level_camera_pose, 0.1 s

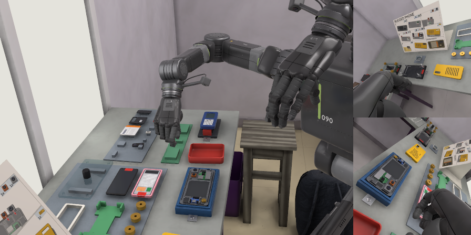R -45 585 998, 0 100 0, -21 -1 -98, 14, tips 17 27 106, 17 67 108, 7 43 74, -10 40 66, -21 39 59. L 199 317 645, 0 100 0, 84 0 55, 96, tips 15 12 123, 21 -106 124, 4 -106 125, -13 -107 122, -28 -104 102. Base. Camera 660, -3 45 89, 100 7 0
R489646499500600500479499402014t500500500i500500500m500500500r500500500l500500500 L550579411500600500584500555096t500500500i500500500m500500500r500500500l500500500 B500500500

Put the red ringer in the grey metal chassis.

R485646514500600500479500402014t500500501
